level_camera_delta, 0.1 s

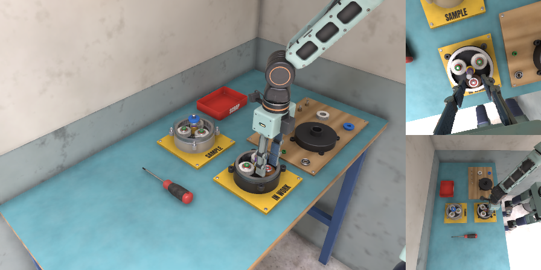R 168 640 720, 0 100 0, 70 0 72, 46. Base. Camera 1583, -1 60 80, 100 1 0

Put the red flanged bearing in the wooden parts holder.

R502500499500500500500
